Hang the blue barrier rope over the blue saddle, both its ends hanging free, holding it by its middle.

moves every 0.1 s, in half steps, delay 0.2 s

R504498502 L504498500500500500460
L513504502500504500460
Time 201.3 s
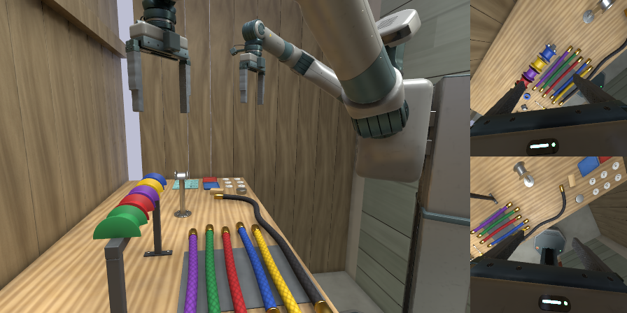C509 R517490497500600500553500585128e580439553 L459501396500600500553500585128e526446344

L527516504500510500460
R504498500 L550534507503518499460
L572552508503526499460
L590570511504532497486
L601580511504538497500
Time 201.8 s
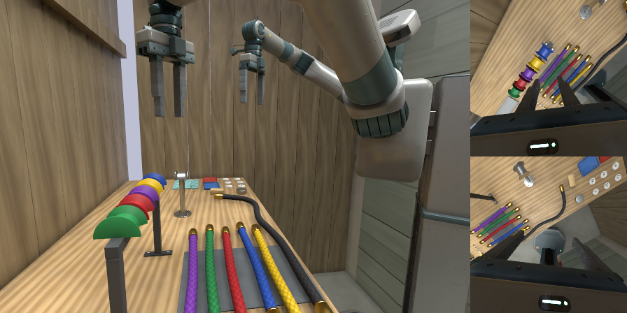C509 R517490497500600500553500585128e580439553 L464505397500600501558499581035e527448341

L605588513504540495500
L607592514503542495500
L603596512503542495500
L600600513503542495500
L595604511503542495500
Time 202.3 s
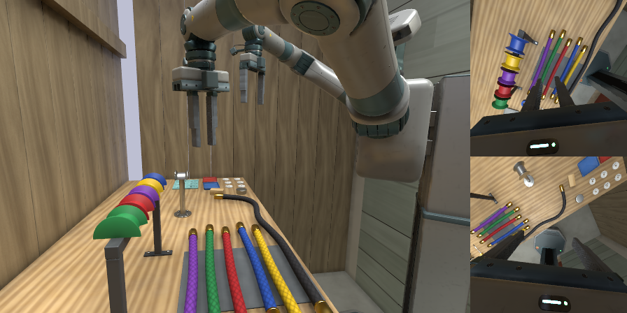C509 R517490497500600500553500585128e580439553 L484523399502600503579496562033e530464328

L590608511503542495500
L584612510501542494500
L576618508501542494500
L564616506501538494500
L551612505503534495500e503606499
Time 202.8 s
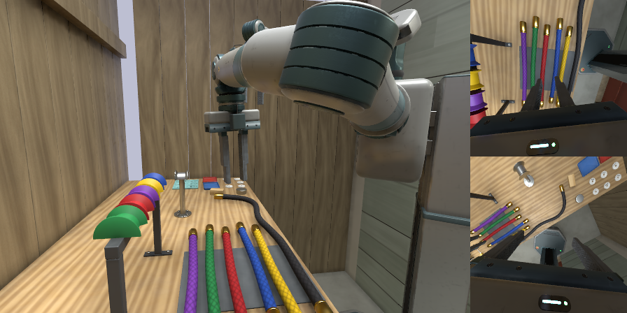C509 R517490497500600500553500585128e580439553 L503547401506600503594493535033e529489322

L537594502502524496500e506574501
L524572501e506546501
L514542503500504500500e504528500
L508520502
hold
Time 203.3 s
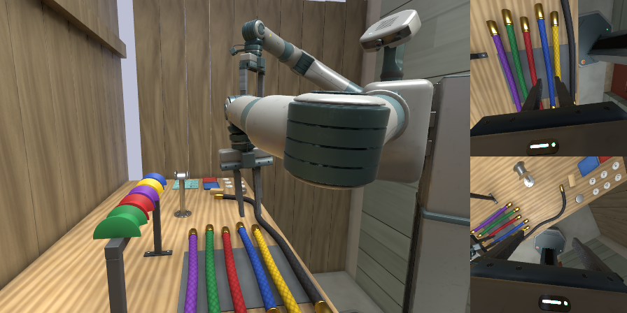C509 R517490497500600500553500585128e580439553 L511568402510599502598490516033e530509321

hold
hold
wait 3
L504494500
hold
hold
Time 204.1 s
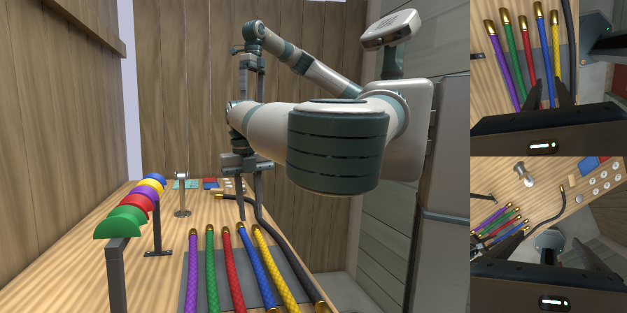C509 R517490497500600500553500585128e579439553 L512569402510599502598490516033e530511321

hold
L504502500
L504518500
L506540501
L506570501
L508596502
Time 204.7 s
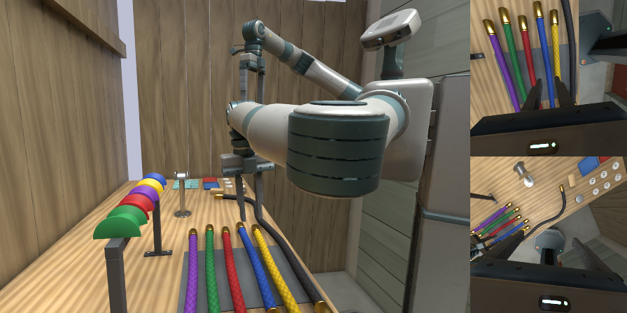C509 R517490497500600500553500585128e579439553 L512571402510599502598490516033e530512321

L510610503
L511608501
L511590501
L508568502
L508550502
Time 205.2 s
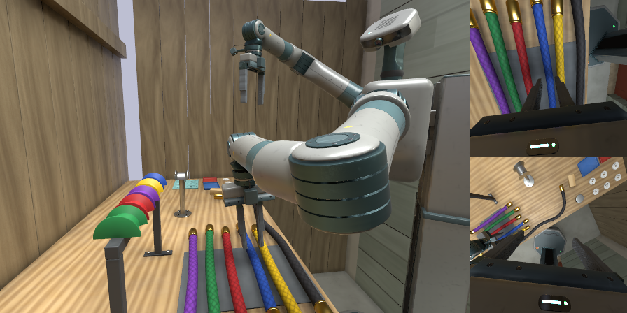C509 R517490497500600500553500585128e579439553 L513592402511599502598489516033e533522321

L506538501
L506524501
hold
hold
hold
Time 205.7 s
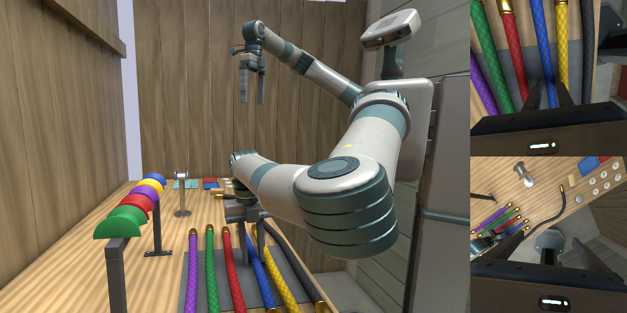C509 R517490497500600500553500585128e579439553 L514601403510599502598490516032e535529321

hold
L504500500500500500468
hold
hold
hold
L503496499
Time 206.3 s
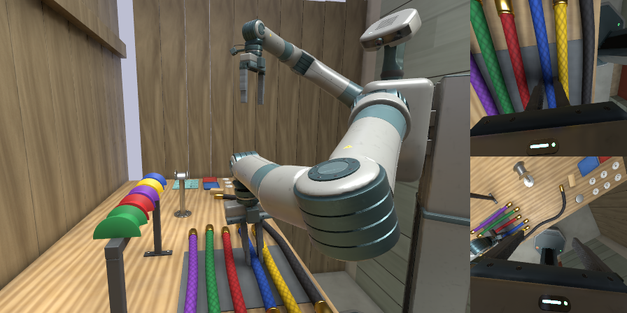C509 R517490497500600500553500585128e579439553 L514601403510599502598490516022e535530321

L503480499
L503458499e494484499
L502424501e487460496
L502398501
L502376501
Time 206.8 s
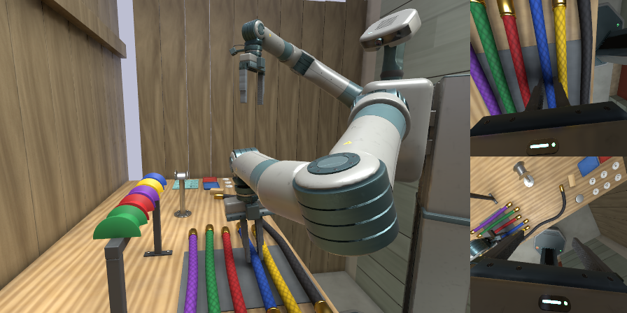C509 R517490497500600500553500585128e579439553 L514598403510599502598490516022e535528321

L504364500
L504358502
L502358501
L494358499500498500500
L484360501500494500500
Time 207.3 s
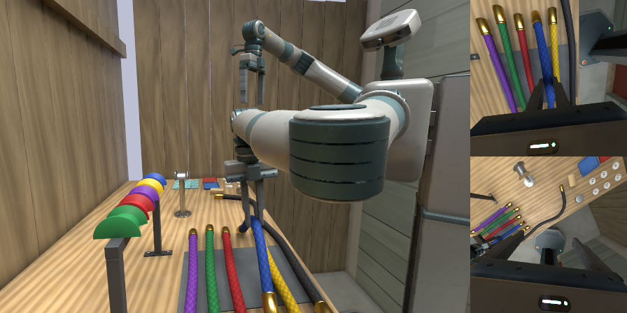C509 R517490497500600500553500585128e580439553 L514571403509600502598490516022e531513320

L477366502500482500500
L471374504499470502500
L469382505499458502500
L466388506498454504500
L464392505498452504500
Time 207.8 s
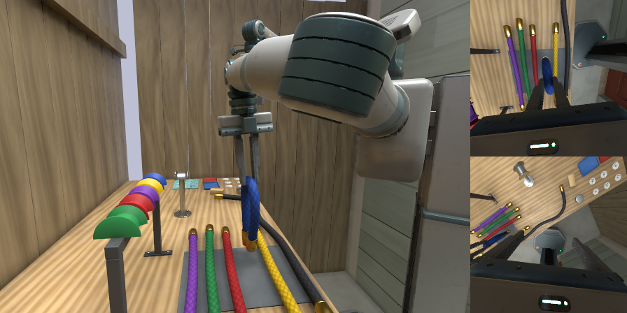C509 R517490497500600500553500585128e580439553 L510544403509600502596491527022e529491321

L462392504498452504500
L462394504500452504500e512418521
L462396504498452504500e514418522
L462398504498452504500e514418527
L458398504498454504500e515410534
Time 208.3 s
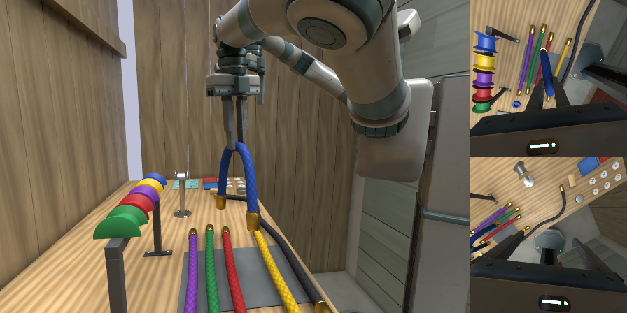C509 R517490497500600500553500585128e580439553 L501521404505600504581493559022e532469325

L452400503498454504500
L443406503498454504500
L432414503496452503500
L424422505496452503500
L415432505496452503500
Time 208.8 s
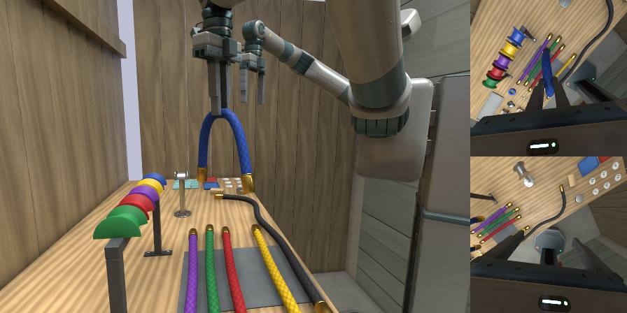C509 R517490497500600500553500585128e580439553 L490501404503600504556495583022e535451332

L409442505498452504500
L403454502498452504500
L401464503496452503500
L401474503496452503500
L401482503496454503500
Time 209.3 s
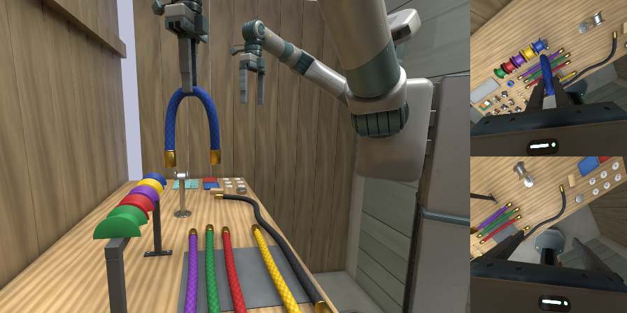C509 R517490497500600500553500585128e579439553 L471488405501600503523497597022e533437345

L411488501496460503500
L424492501496466503500
L444496502498474504500
L462496501499480502500
L479496501
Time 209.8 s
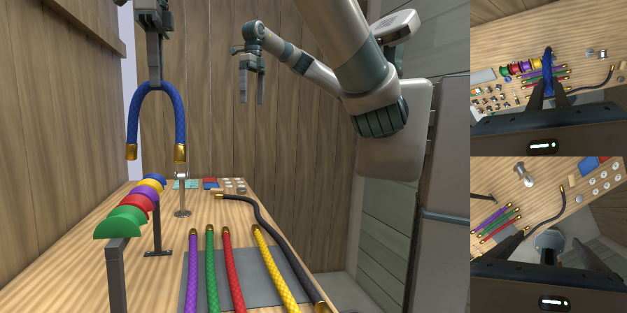C509 R517490497500600500553500585128e580439553 L451486406501600500493500600022e524432361

hold
hold
L504496500499500502500
hold
hold
